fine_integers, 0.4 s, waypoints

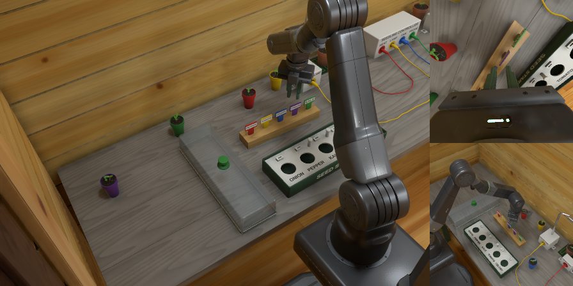R 577 -187 139, 0 0 -100, -79 -61 0, 20. Base. Camera -254 555 1077, 61 -31 -73, -51 -86 -6
57655,-18702,13937,28156,-13932,30,2032,0,0,0

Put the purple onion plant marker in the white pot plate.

57620,-19751,12613,23968,-20286,-13,2032,-6,-15,-1
